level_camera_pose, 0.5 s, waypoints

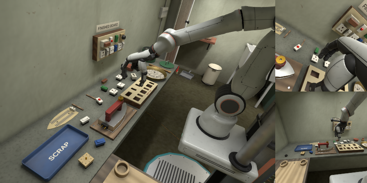R 53 456 784, 0 100 0, -84 0 55, 90, tips 22 10 177, 33 119 178, 9 123 178, -14 57 94, -30 55 85. Camera 642, 10 56 82, 99 -17 0
R513614446500600500416500555090t500500500i500500500m500500500r500500500l500500500

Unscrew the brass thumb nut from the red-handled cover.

R510614438500600500429500570058t500517500i500485500m500484500
